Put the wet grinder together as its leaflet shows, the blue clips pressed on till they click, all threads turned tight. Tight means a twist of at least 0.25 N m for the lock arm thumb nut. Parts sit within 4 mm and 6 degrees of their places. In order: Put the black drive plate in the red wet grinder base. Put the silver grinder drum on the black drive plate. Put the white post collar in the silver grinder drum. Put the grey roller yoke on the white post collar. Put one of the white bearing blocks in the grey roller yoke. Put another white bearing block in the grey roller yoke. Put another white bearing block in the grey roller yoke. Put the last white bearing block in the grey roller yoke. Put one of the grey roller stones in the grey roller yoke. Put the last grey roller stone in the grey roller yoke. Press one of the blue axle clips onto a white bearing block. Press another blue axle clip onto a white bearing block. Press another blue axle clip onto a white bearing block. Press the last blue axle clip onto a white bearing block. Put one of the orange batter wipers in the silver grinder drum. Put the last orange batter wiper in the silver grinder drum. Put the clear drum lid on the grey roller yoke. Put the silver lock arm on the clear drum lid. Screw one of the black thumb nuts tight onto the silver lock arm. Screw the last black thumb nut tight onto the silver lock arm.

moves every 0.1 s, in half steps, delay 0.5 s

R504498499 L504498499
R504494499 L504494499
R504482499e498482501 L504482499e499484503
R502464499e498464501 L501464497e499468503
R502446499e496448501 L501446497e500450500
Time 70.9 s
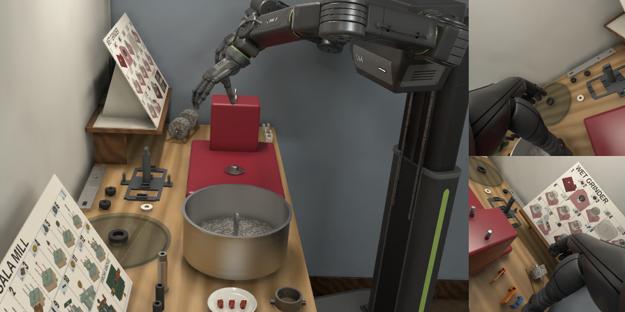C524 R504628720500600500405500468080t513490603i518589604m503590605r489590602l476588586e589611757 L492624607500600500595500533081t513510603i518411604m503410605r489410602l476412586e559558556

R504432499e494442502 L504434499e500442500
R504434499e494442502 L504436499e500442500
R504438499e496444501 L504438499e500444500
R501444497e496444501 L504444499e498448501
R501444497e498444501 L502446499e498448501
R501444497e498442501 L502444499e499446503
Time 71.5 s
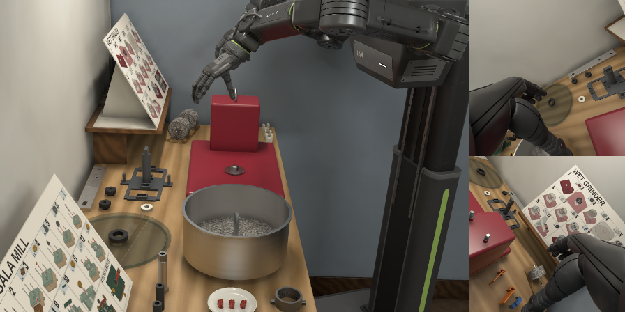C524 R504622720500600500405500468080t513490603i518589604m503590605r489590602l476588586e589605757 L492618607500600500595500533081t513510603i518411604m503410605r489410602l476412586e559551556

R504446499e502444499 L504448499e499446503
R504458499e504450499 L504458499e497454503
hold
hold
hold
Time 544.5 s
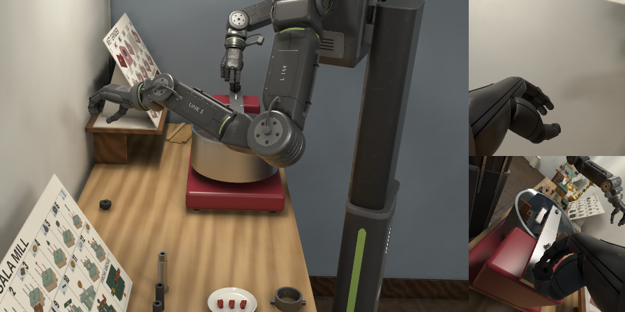C524 R506640692501600502463502407024t512523604i520560605m505559604r492534552l483533548e576569734 L428626580447582522575558468023t512478604i518443606m503443606r489442602l477441592e526611515

R499498496499626504500
R497496499502634506500
R497496499502640506500t506524491i498487497m499488496r500501499
R497496499502612508500t503512497i499494499m500495499
R498496501502566506500t500501500i500501500m500501500r500500501
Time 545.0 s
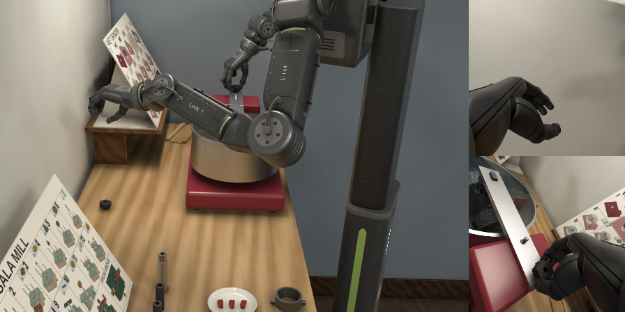C524 R507640692503600501404503472023t510523603i520559605m506559604r492534549l482533545e587566734 L428626581447582522575557468023t512478604i518443606m503443606r489442602l477441592e525610515

R498496501501494502500t499500500i500502500m500502500r500499501
R498498501502430499500t500500499i500503500m500502500
R502500499499386498500t501500499i500503500m500503500
R504500501500366500500t500499499i500504500m500504500
R503498501499366503500i500501500m500502500
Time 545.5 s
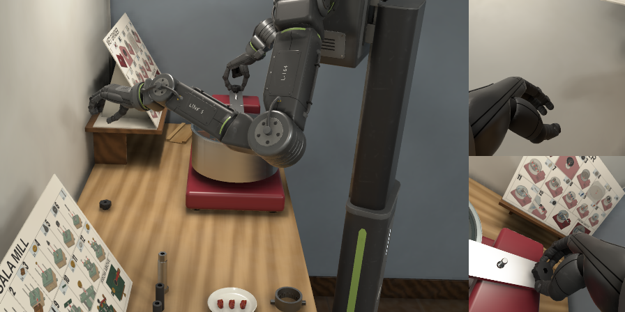C524 R507640692500600500410500544026t509520604i520559605m506559604r492534549l482533544e583577731 L428626580447582522575557468023t512478604i518443606m503443606r489442602l477441592e525611515

R499494503497376505500i500499500m500499500l500500501e487460511
R495494504497382503500t501497500i500499500m500499500r500500502
R495494504497380503500
R496494499494370502500t501498501l500500501
R499494496494362502500l500500501
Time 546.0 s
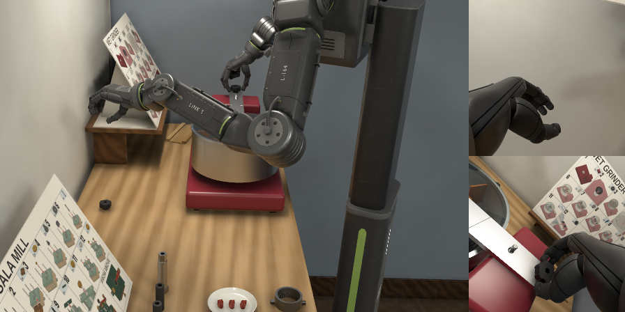C524 R507640692503600501403504475032t510518603i520564605m505563604r492533549l482533544e588568733 L428626580447582522575558468023t512478604i518443606m503443606r489442602l477441592e526610515

R498492494494360502500
R499492496494394502500
R499494496496438499500
Rr500500501l500500501
Rt501500500m500501500r500500502
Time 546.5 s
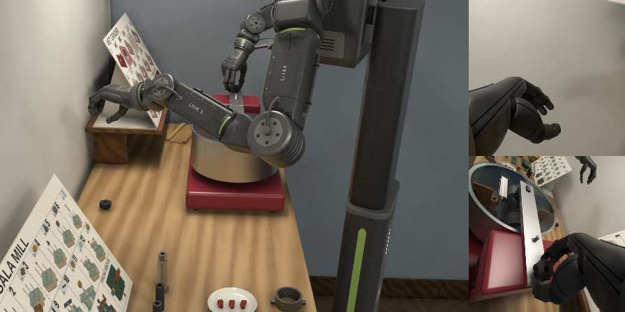C524 R507640692501600502467502406035t511515604i520563605m505563604r492533551l482533546e578567734 L428626580447582522575557468023t512478604i518443606m503443606r489442602l477441592e526611515

Ri500501500m500501501r500500503l500500502
Rt502500500
R502500499t501505501i500496501m500496501r500500502l501500503
R502500499500502500500t501510500i500490500m500490500
R502500499500504500500t501504500i499498500m500498500
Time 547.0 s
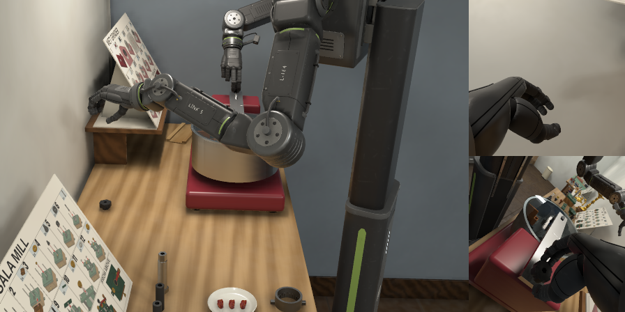C524 R506639692500600500503500400034t511516604i520563605m505563604r492533552l482533547e569570733 L428626580447582522575557468023t512478604i518443606m503443606r489442602l477441592e526611515

Rt501513496i499494498m500494497r500501499l500500499
R502500499501524502500t503525491i498488497m499489495r500500498l500500498
R502500499503566501500t504533486i498483495m499484493r500500497
R504498499503606501500t504529488i498485495m499486494l501500498e572472509
R504498499502630499500t504524492i498486496m500488496r500500498l501500498
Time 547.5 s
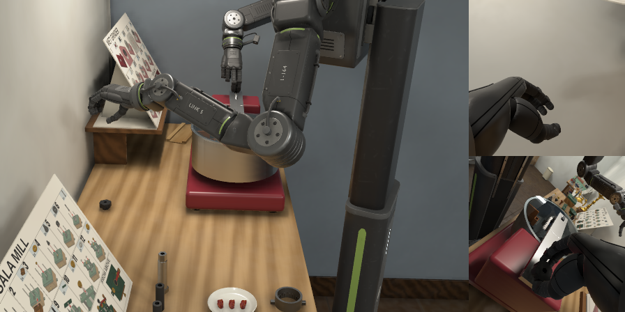C524 R506639692501600500502500400027t512520605i521559606m506559606r492533555l482533550e569570733 L428626580447582522575557468023t512478604i518443606m503443606r489442602l477441592e526611515

R504498499501634502500t505528488i497484495m500486495r500500498
R503498497499628503500t505531486i497482494m500484494r500500498l500500498
R503498497497620505500r500500498l500500498
R503498497497618505500r500500498
R501498496499622504500r499501498l500500498
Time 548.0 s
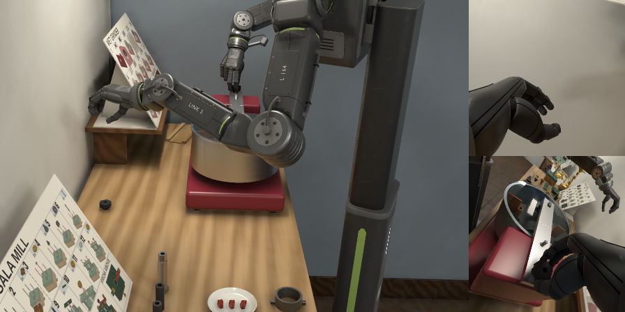C524 R506640692502600502447503415023t511522604i521559605m505558604r492534552l483533547e579567734 L428626580447582522575558468023t512478604i518443606m503443606r489442602l477441592e526610515

R499498498501632504500
R497498499502640506500
R497496499502620508500t504517495i499491498m500492498
R497496499502576506500t500501500i500501500m500501500r501499501l500500501
R497498499501510504500t500499500
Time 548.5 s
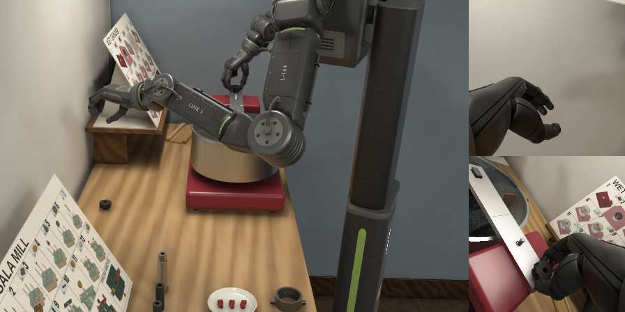C524 R507640692503600501401503485023t510523604i520559605m505558604r492534549l482533544e587566734 L428626581447582522575557468023t512478604i518443606m503443606r489442602l477441592e526610515

R498498501500442500500i500503500m500502500
R502500499499394498500t501500499i500503500m500502500
R504500501499368498500t501500499i500504500m500503500
R503498501498366501500t501496500i500503500m500504500r500500501l500500501e511442513
R499494503497374505500t502496500i500501500r499500503
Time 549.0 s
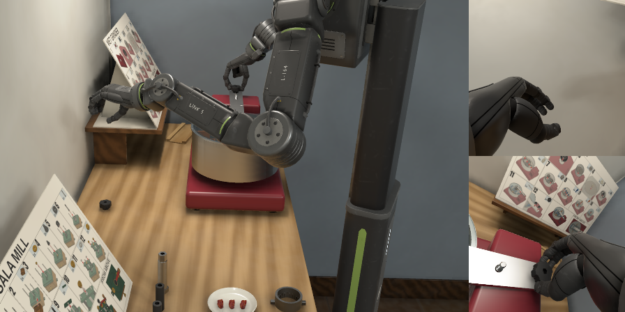C524 R507640692500600500410500543027t509519604i520559605m505559605r492533549l482533544e583576731 L428626580447582522575557468023t512478604i518443606m503443606r489442602l477441592e525611515

R495492504497382505500t502497501l500500503
R495494504497380503500l500500503
R496494499497372503500r500500502
R497494497494362502500
R498494494494358502500t500501500i499501501m500500501r500501503l500500502
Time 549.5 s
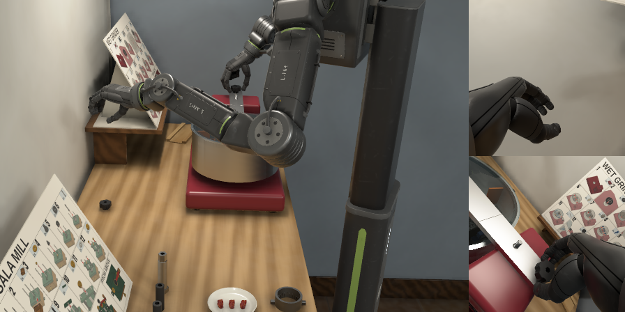C524 R507641692503600501408503462034t511516604i520564605m505563605r492533550l482533545e587566734 L428626581447582522575558468023t512478604i518443606m503443606r489442602l477441592e526611515

R500494494494388500500t500507500m500494501
R501494496496432499500t500511500m500489500e446510494
R501494497497472499500t501506499i500495499m500497499
R501496497500494500500t502515496i499488498m500494497r500500498l501500498
R504498499500534500500t503527489i499483496m500488494
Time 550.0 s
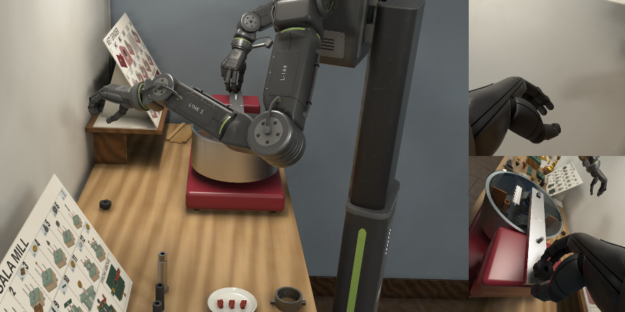C524 R507640693501600502472502404036t512515604i520564605m505564605r492533554l482533549e575567734 L428626581447582522575557468023t512478604i518443606m503443606r489442602l477441592e526611515

R504498499500578500500t502522492i499489497m500490496r500500497
R504498499502614499500t502523492i499487497m500489496l501500498
R504498499503630501500t503525491i498486497m500487496r500500498
R501498497501630502500t504529488i498484496m500485495r500500498l500500498
R501498497499624504500t505532486i497482495m499484494r500500498l500500498
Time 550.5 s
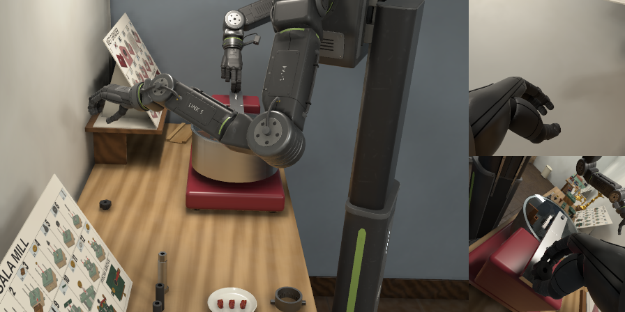C524 R506640692500600500497500400024t513522604i520560605m505559605r492534554l482533548e570568734 L428626581447582522575557468023t512478604i518443606m503443606r489442602l477441592e526611514

R501498497497616503500r500500498
R501498497499618504500r500500498l500500498
R499498498499624504500r500500498
R497498499502634506500
R497496499502640506500t505529488i498485496m500486495l500501499
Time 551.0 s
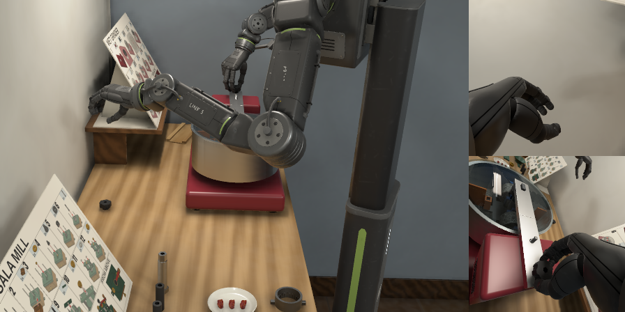C524 R507640692502600502423503436023t512523604i521559605m505558605r492534551l482533546e584565734 L428626580447582522575558468023t512478604i518443606m503443606r489442602l477441592e526611515

R498496501502612506500t502514496i499493499m500494498
Rt500501500i500501500m500501500r500500501l500500501
R498498501501496504500t500499500i500502500l500499501
R498500501503430501500i500503500m500502500
R503500501502386499500t501500499i500503500m500503500
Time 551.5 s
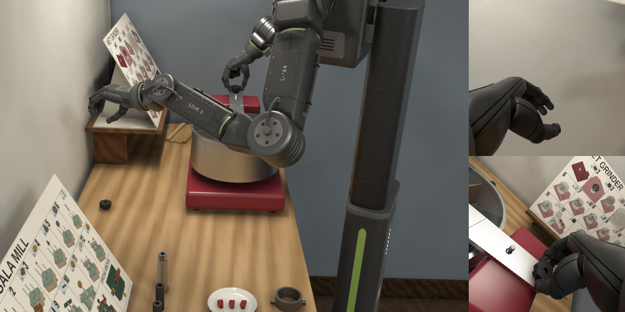C524 R507640692502600500404502528023t511522604i521559605m504558605r492534548l482534544e585571733 L428626580447582522575558468023t512478604i518443606m503443606r489442602l477441592e525611515

R504500501499366498500t500499499i500504500m500505500e523434514
R503498503498366501500t500495499m501505500r500500502l500500501
R497494503497376503500t501496500i499501500m501503500
R495492504495384506500r500501504l500501503
R494494502497382503500m501499500r500500503l500500503
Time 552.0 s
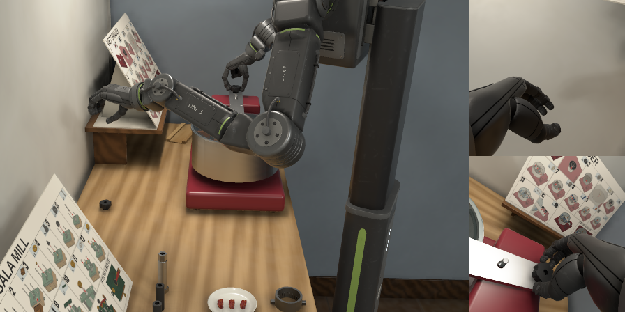C524 R507640692502600501400502505030t512519604i521562605m504561605r492534549l482533544e585572733 L428626580447582522575558468023t512478604i518443606m503443606r489442602l477441592e525611515

R497494499497374503500r500500503
R499494496494364502500r500500502l501499503
R499494496494360500500t500501500i500499500m500499500r500500502e408520493
R499494496494392500500t500507500i500493500m500494500
Rt500509500i500491500m500491500
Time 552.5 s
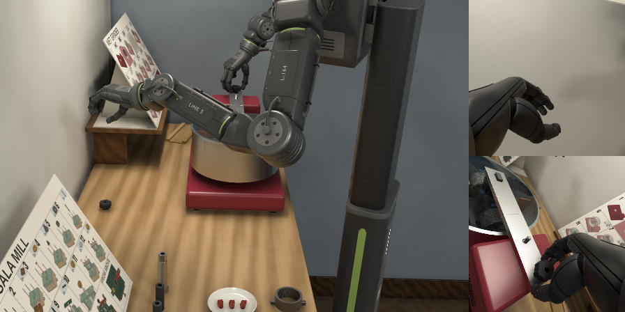C524 R507640693502600502427503432036t512515604i520564605m505564605r492534553l482534547e583564735 L428626581447582522575557468023t512478604i518443606m503443606r489442602l477441592e526611515

Rt501507499i500497499m500497499r500500499
R504498499500498500500t502515496i499493498m499494497r500500498l500500498
R504498501500538500500t503527490i498487496m499489495r500500497
R504498499502584499500t503530488i498485496m499487495
R504498499502618499500t504531487i498482495m500484494r500500498l501500498
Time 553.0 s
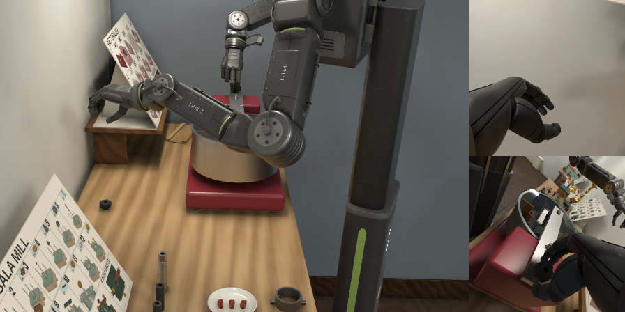C524 R506640692500600500500500400026t512520604i520560606m506559606r492534556l482532550e569567734 L428626580447582522576557468023t512478604i518443606m503443606r489442602l477441592e526611515

R504498499503632501500t505530487i498481494r500500498
R504498499501628502500r500500498l501500498
R503498497499622504500r500500498l500500498
R503498497497616505500
R501498497497620505500m499484494r500500498l500500498
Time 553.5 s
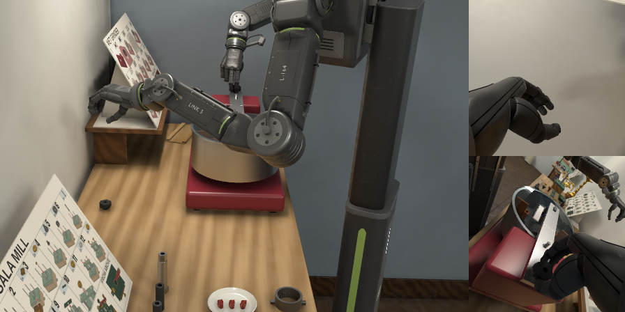C524 R506640692502600502457502410023t511523604i520560605m505559604r492534552l483533547e576566734 L428626580447582522575558468023t512478604i518443606m503443606r489442602l477441592e526611515

R501498497499626504500
R499498498502634506500
R497496499502638506500t506527489i498484495m499486495r500501499l500501499
R497496499502608508500t502512497i499493499m500494499l500501500
R497496499502560506500t499500500i500501500m500501500r500500501l500500501e468532493
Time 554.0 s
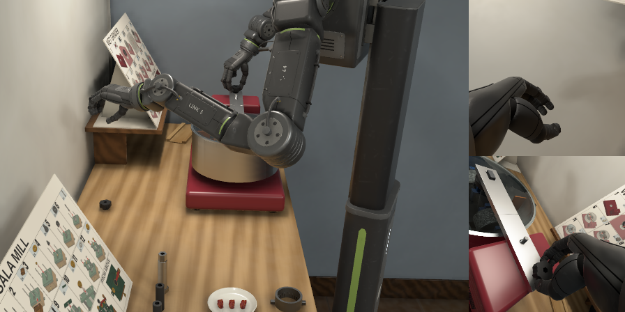C524 R507640692503600501404503473023t511523604i520559605m506558604r492534550l483533545e586565734 L428626581447582522575557468023t512478604i518443606m503443606r489442602l477441592e526611515

R497498499501488502500t499500500i500502500m500502500r500499501l500499501
R500500500500424500500t501500500i500503500m500503500
R502500499499384498500t501500499i500503500m500503500
R504498501498366501500t501499499i500504500m500504500
R503496501497368503500t500498499i500502500m500502500e507448510
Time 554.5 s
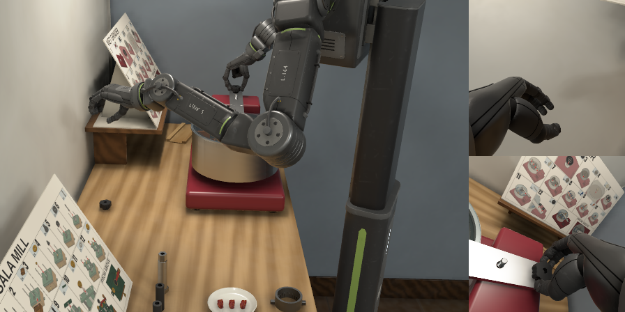C524 R507640692501600500410501543025t510520604i520559605m505558605r492534549l482533544e581575732 L428626580447582522575557468023t512478604i518443606m503443606r489442602l477441592e525611515

R497494503497378505500i500499500
R495492504497386505500i500499500
R494494502497384503500
R496494499496376501500t500499501m500499500
R497494497494366502500
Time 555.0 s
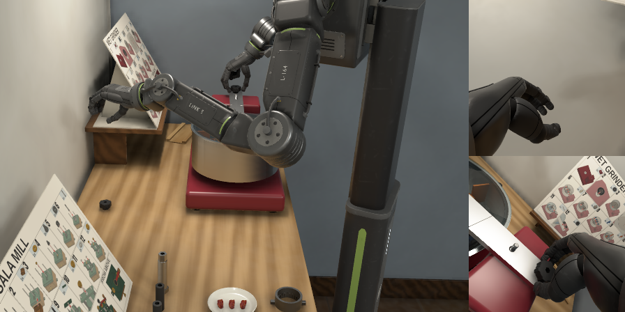C524 R508641692504600501404504474032t511518603i520564605m505563605r492533550l482532545e586566734 L428626581447582522575558468023t512478604i518443606m503443606r489442602l477441592e526611515

R498492494494362502500
R501494496494392502500i500499500
R501494496496436499500
Rt500499500r500500501l500500501
Rt501499500m500501500r500500503l500500502
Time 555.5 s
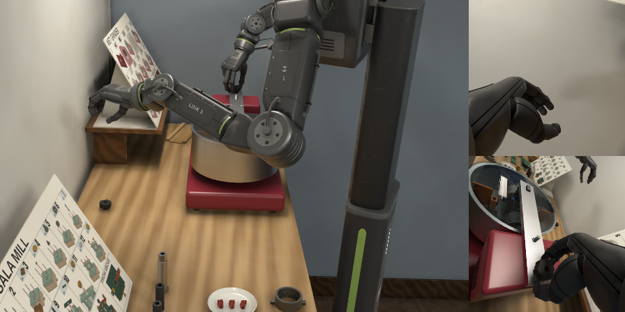C524 R507640693501600502465502406034t511516604i520563605m505563605r492533550l482532545e577564735 L428626580447582522575557468023t512478604i518443606m503443606r489442602l477441592e526611515

Ri500501500
Rt502499500l500500502
R500500500t501504500i500496500m500496500r499501504l500500504
Rt501510500i500490500m500490500
R502500499501502502500t501507500i500498500m500498500r499500502l500501502
